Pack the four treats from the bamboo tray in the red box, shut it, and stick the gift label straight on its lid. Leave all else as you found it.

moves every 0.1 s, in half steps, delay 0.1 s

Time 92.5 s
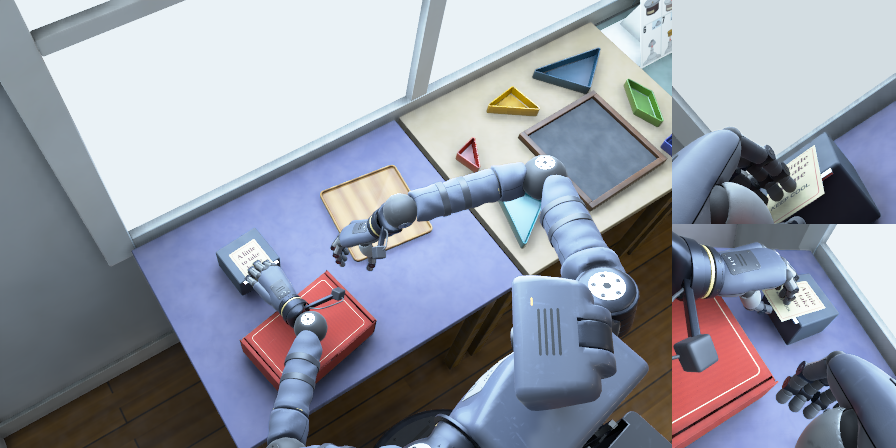C560 R520864429510597479406516530051t516514624i521579625m504580625r487580622l472582609e616802450 L466880428464581547549559436022t515471624i521435625m504435625r488434622l472432609e483838312

hold
L500498500t500495500i500505500m500504500r500505500l500505500
hold
L500498500i500505500m500505500r500505500l500505500
L500498500t500496500i500505500m500505500r500505500l500505500
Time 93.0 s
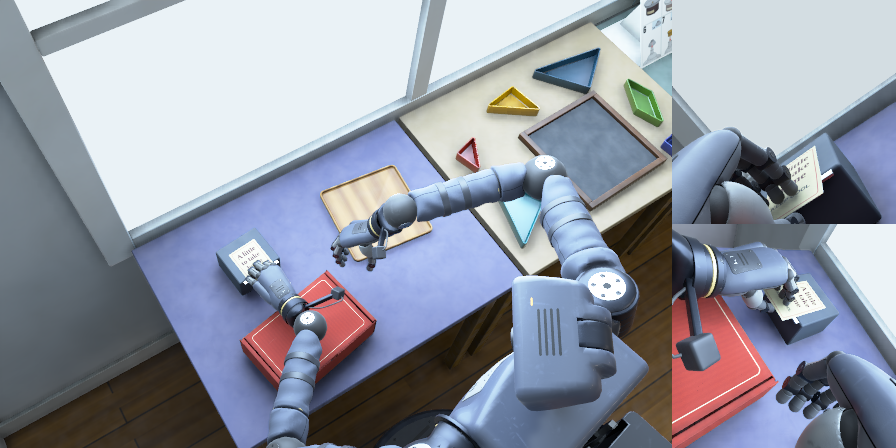C560 R520864429510597479406516530051t516514624i521579625m504580625r487580622l472582609e616802450 L466880428464581547549559436013t515467624i521440625m504439625r488439622l472437609e483838312

L500496500t500496500i500505500m500505500r500505500l500505500
Li500505500m500502500r500505500l500505500
L500498500t500495500i500506500m500499500r500506500l500506500
Lt501497499i500502499m500501499r500505500
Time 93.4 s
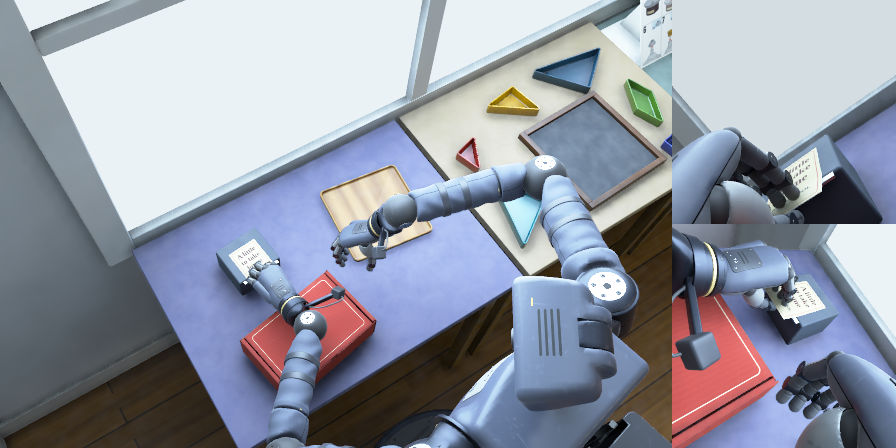C560 R520864429510597479406516530051t516514624i521579625m504580625r487580622l472582609e616802450 L467879428464581547549559436008t515465625i521443626m504442625r488444622l472442609e483838312

Lt501492497i500504498m500502499
hold
Lt501493498r500502499
R500500500 L500502500m500501500l500501500
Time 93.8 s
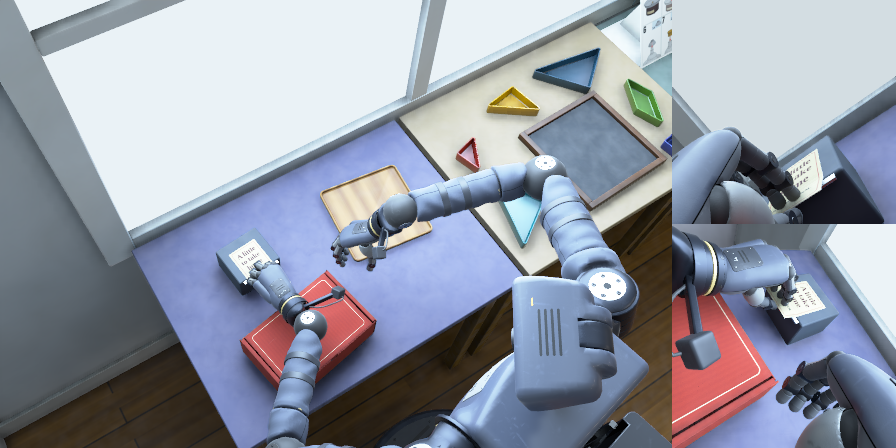C560 R520864429510597479406516530051t516514624i521579625m504580625r487580622l472582609e616802450 L466879428464581547549559436005t515463624i521445625m504443625r487447622l472446609e483838312

Li500504499
Lt501493498i500505498m500502500
Lt501492497
Lt501491497i499506498m500503499
